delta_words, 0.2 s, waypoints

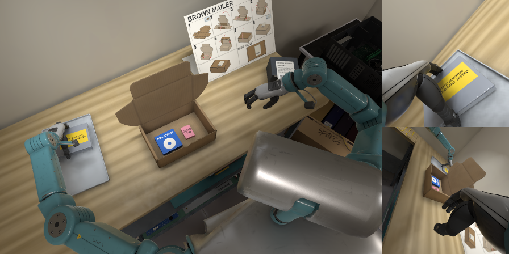R 230 761 517, -12 99 8, -99 -12 5, 43, tips 15 18 124, 21 76 125, 4 75 125. L -495 892 443, -1 100 2, 36 2 -93, 96, tips 5 17 120, 22 -109 121, 4 -109 123. Base. Camera 913, -1 87 49, 100 1 0

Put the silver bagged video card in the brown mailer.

R right 0 open 1t500500500 L up 26 tipaway 0t502462505i499523505m499521502 B500500500
